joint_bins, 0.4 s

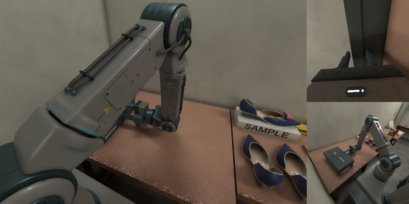R joints 16 54 4 117 71 89 -80, 454 133 84, -8 100 0, 0 0 -100, 48. Torso joints 459. Base. Camera 43 -219 449, 77 37 -52, 44 -90 1

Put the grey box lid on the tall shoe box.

134 116 121 128 120 139 137 163 127 128 128 128
